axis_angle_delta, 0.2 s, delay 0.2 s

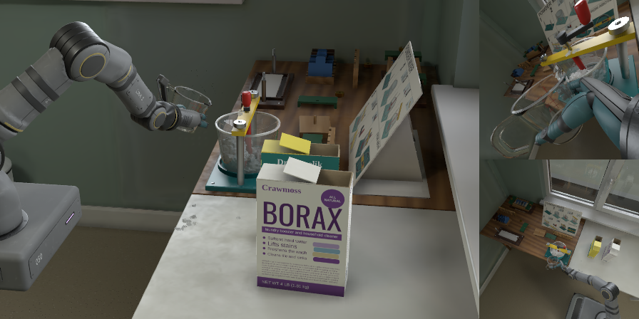R 327 544 156, -32 92 -22, 89 21 -41, 81, tips 12 -11 103, 17 84 105, 2 81 106. Base. Camera 744 -1123 821, -15 89 -42, 99 16 -1

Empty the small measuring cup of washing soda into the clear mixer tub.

position: 1.5 -5.8 -1.0; rotation: -0.13 -0.77 -0.63 19.7; gripper: 6.6; thumb: 0.3 4.4 0.2; index: 0.0 -2.9 0.1; middle: 0.1 -2.4 -0.3
base: 0.0 0.0 0.0
